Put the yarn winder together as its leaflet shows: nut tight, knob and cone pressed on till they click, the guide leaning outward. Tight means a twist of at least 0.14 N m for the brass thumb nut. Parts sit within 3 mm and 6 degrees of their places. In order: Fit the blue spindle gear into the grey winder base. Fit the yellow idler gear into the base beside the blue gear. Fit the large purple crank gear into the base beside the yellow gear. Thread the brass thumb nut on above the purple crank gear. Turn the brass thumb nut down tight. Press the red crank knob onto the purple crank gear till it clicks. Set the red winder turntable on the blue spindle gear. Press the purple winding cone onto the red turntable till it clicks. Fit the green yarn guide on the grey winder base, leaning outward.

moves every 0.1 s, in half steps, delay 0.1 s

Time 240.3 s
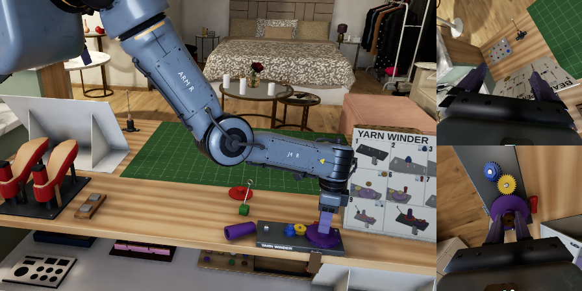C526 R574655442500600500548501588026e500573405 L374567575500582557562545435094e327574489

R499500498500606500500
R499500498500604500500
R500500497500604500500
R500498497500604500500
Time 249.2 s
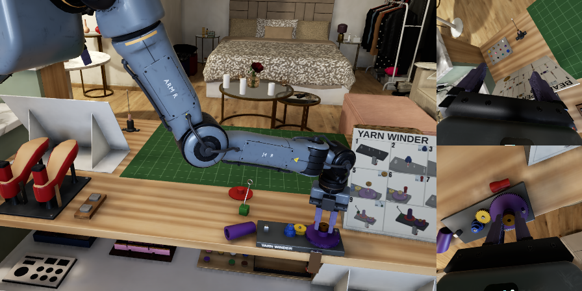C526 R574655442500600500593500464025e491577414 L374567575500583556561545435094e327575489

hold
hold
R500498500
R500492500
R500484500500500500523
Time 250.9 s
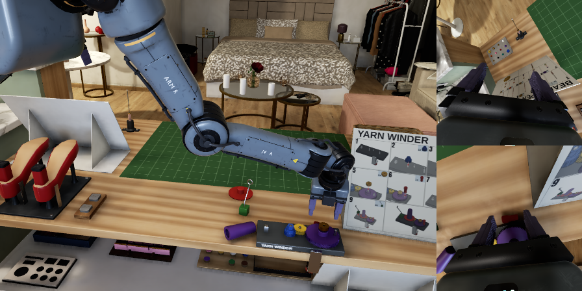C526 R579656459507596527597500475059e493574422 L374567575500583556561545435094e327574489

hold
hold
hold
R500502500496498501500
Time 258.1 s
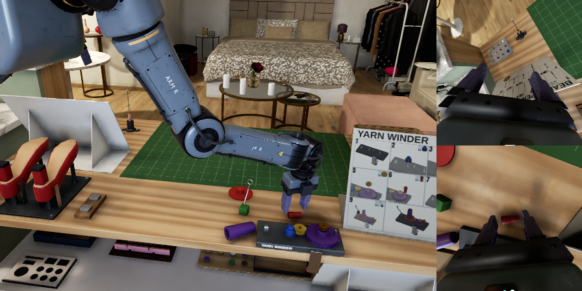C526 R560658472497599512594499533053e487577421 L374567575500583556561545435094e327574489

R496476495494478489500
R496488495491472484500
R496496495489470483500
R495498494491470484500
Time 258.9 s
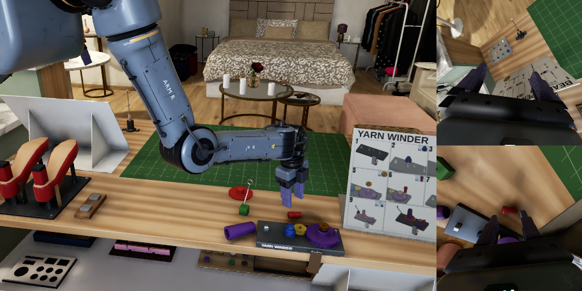C526 R558653470517599502570486570047e487579407 L374567575500583556561545435094e327575489

R498498497491468482500
R496500495492470483500
R498502497492470483500
R500502497492468483500
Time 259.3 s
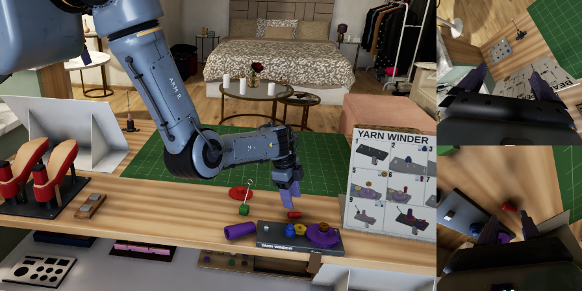C526 R558653469528596501551484584047e489578400 L374567575500583556561545435094e327575489

R502504499489468483500
R503506500489470483500
R503506500492468483500
R502506499492468483500
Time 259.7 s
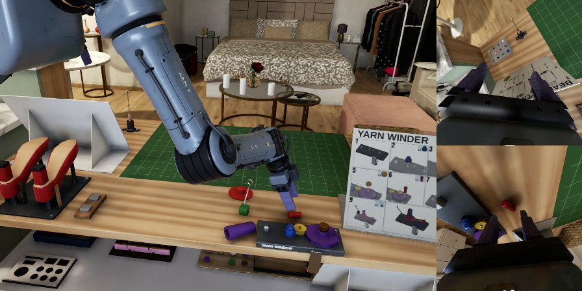C526 R558654469542591502524486596047e497574391 L374567575500583556562545435094e327575489

R500506500492470483500
R501504502491468482500
R501504502489468483500
R500506500491470484500
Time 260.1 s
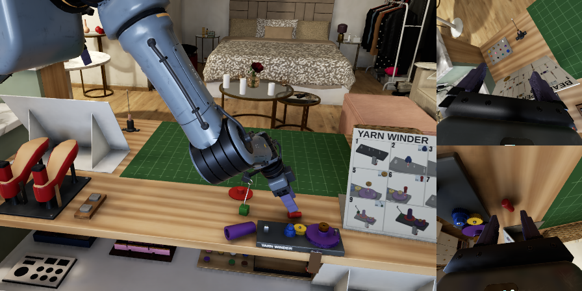C526 R558655469553585508498492600047e504569387 L374567575500583556561545435094e327575489

R501504502493472485500e531474494
R501504502495476486500
R501502502496484491500
R498502501496490495500
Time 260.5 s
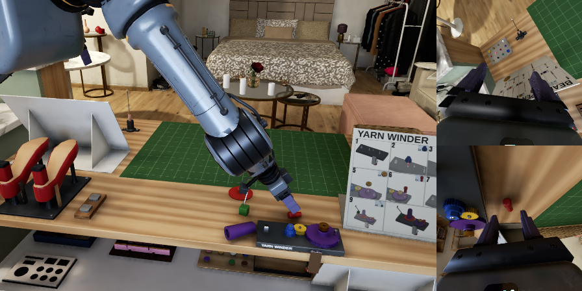C526 R558656469559579514478499598047e509564386 L374567575500583556562545435094e327574489

hold
R500500500
hold
hold
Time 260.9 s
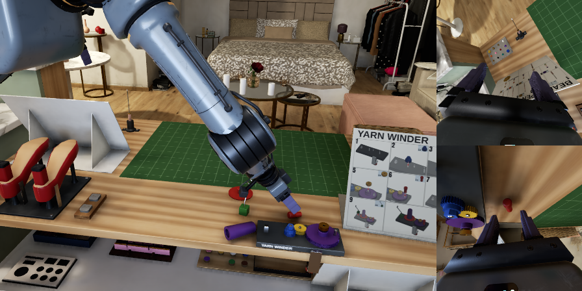C526 R558656469560579515475500597047e510564386 L374567575500583556561545435094e327574489

hold
R500508500
R500516500
R498528501
R500536500500498500500
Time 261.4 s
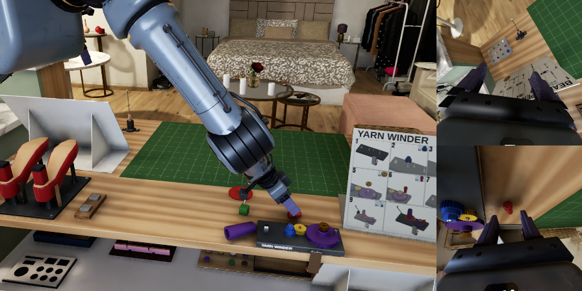C526 R558660469560579515475500597047e508565388 L374567575500583556562545435094e327574489

R500532500
R500518500500500500460
R500508500500500500460
R499506498500500500460
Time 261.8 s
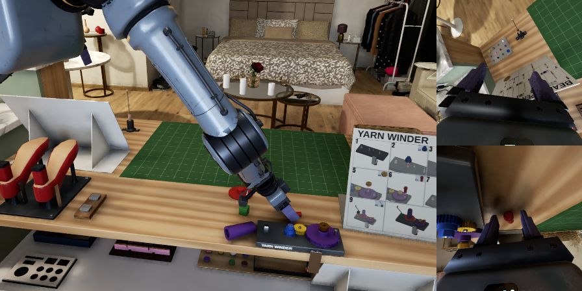C526 R558664470560579515475500597043e507567391 L374567575500583557561545435094e327574489

R499504498500500500460
R500500500500500500471
hold
hold
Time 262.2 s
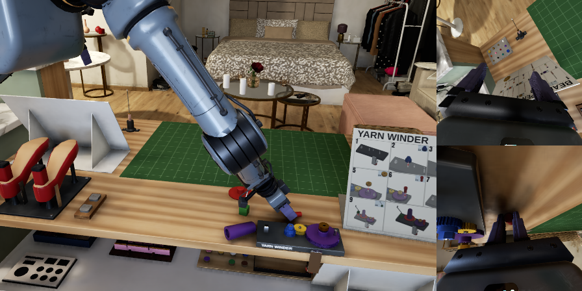C526 R558665469560579515475500597019e507567391 L374567575500583556561545435094e327574489

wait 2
R500492500
R500482500
R502468499500498500500
R502456499497496500500e520480477
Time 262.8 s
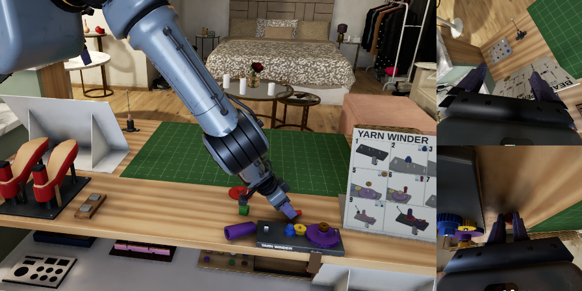C526 R558662469560579515474500597019e508566388 L374567575500583556561545435094e327574489

R505456496492492499500e524476479
R507464492486486498500
R509478488480480500500
R510488487477476500500
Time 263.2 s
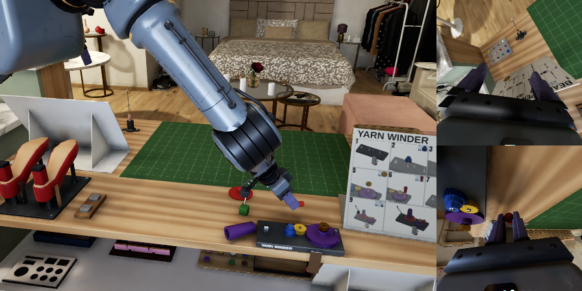C526 R559653468559579514466508594019e513561384 L374567575500583556561545435094e327575489

R512492489476472498500
R510492487473472498500
R510492487473474498500
R510492487474474499500
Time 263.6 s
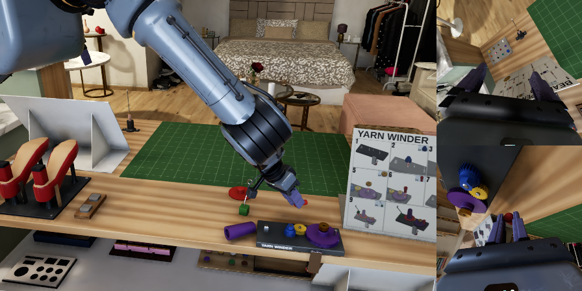C526 R561651465557581511448526581019e517557384 L374567575500583556561545435094e327574489

R511492484474474499500
R512492486476474498500
R512492486476472498500
R510492487473472498500
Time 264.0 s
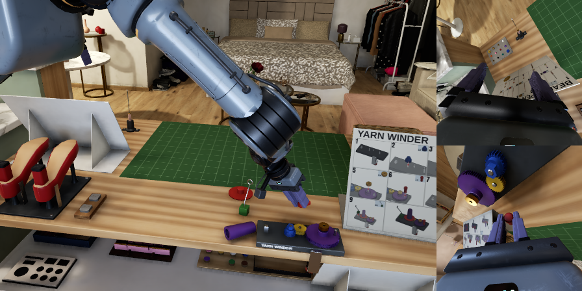C526 R564649462556582507433540562019e520554385 L374567575500583556561545435094e327574489

R510492487473474498500
R512492486474474499500
R511492484474474499500
R512492486476474498500
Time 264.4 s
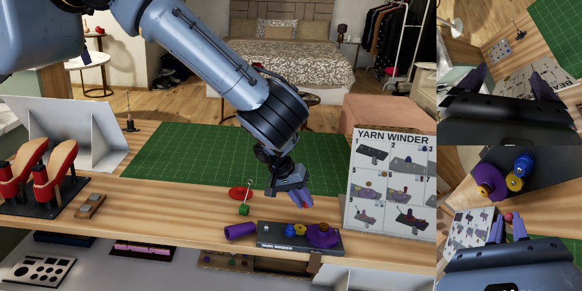C526 R566648459556583502423551538019e523551386 L374567575500583556561545435094e327574489

R510492487476474498500
R510490487473474498500
R512490486473472498500
R512492486474472499500
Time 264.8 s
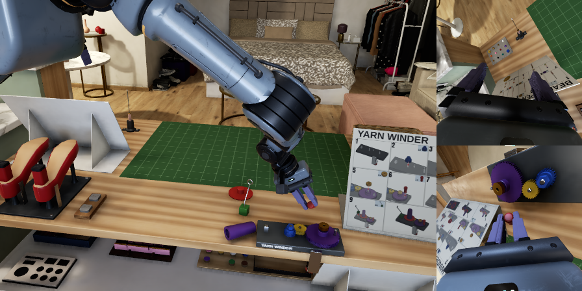C526 R568646456557582497419557510019e525548387 L374567575500583556561545435094e327574489

R512492486476474498500
R510492487475474497500
R512490486473474498500
R512490486474474499500
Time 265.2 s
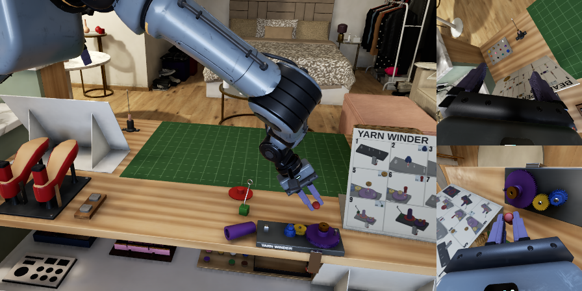C526 R571644452559580493420557481019e527545388 L374567575500583556561545435094e327574489

R513490487476474498500
R510492487476472498500
R510492487474472499500
R512492486473474498500
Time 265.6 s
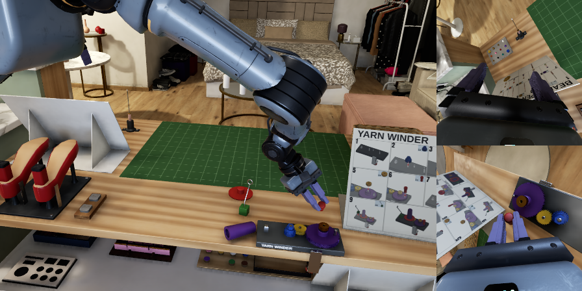C526 R573642449561578491427552455019e529542389 L374567575500583556561545435094e327574489

R513494487475474497500
R512498489476472498500
R512500489476472498500
R512504489474474499500
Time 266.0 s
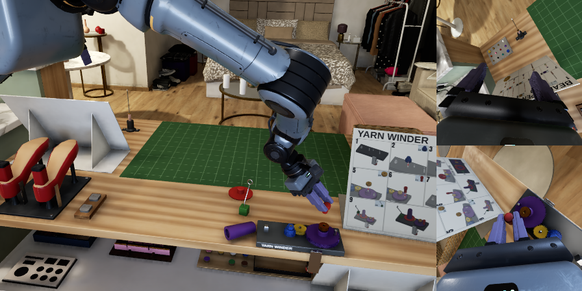C526 R576641447565576489440541431019e531539390 L374567575500583556561545435094e327574489

R510508490473474498500
R510508490475472497500
R509506488476472498500
R510506487476474498500
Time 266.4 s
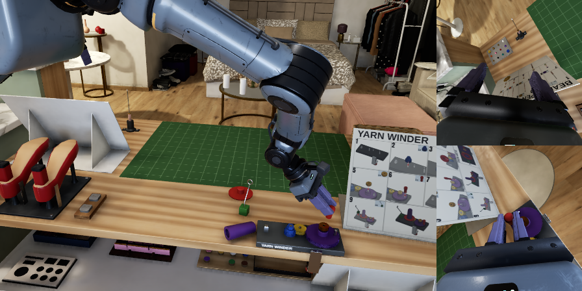C526 R578642444568572488457526413019e531538391 L374567575500583556561545435094e327574489

R512506489476474498500
R510508490476474498500
R510506493476476498500
R507506492480480497500
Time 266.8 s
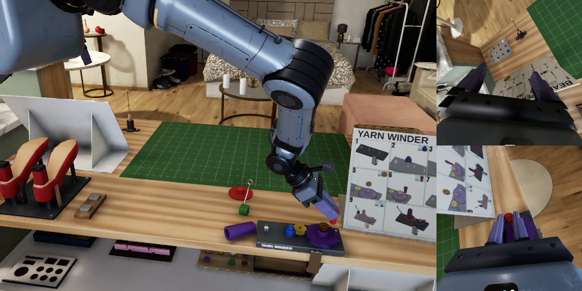C526 R581644442571569489476509403019e532537392 L374567575500583556561545435094e327574489

R505504494487486500500
R504502495493492500500
R503500498497496500500
hold
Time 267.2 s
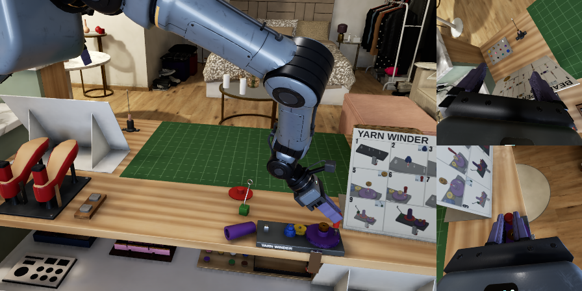C526 R582645440572568489485500401019e532537393 L374567575500583556561545435094e327574489

hold
R500500503500500500500
hold
R500500500
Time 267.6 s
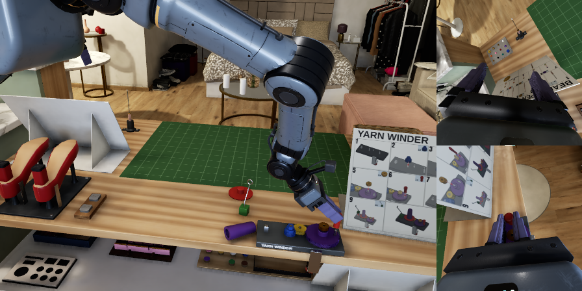C526 R582645441572568489486500401019e532537393 L374567575500583556561545435094e327574489

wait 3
R500502500
R500506500
R500508500
R500510500498500501500
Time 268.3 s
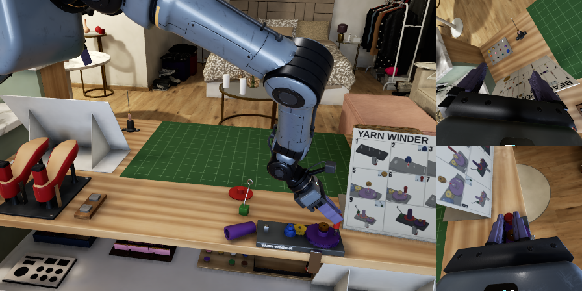C526 R582646441572568489486500401019e532537393 L374567575500583556561545435094e327574489

R500510500
R500510500
R500510500
R500510500
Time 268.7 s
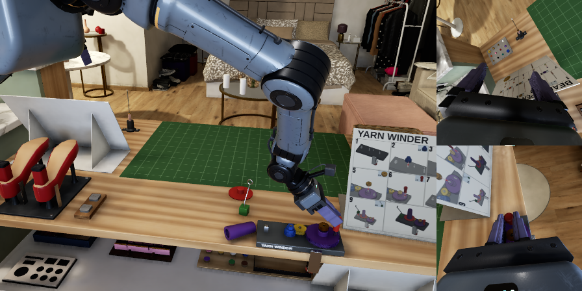C526 R582648440572568489486499401019e531539394 L374567575500583556561545435094e327574489

R500510500
R500510500
R500510500e500502510
R500510500
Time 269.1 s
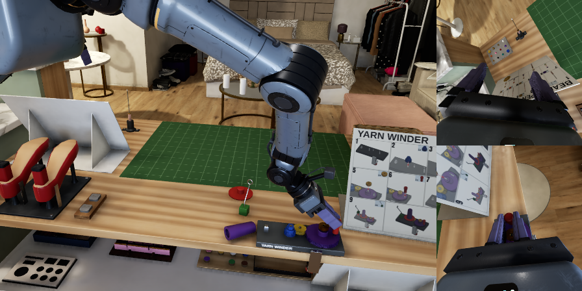C526 R582650440572568489486499401019e531540395 L374567575500583556561545435094e327574489

R500508500
hold
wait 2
R500500500
R501504502
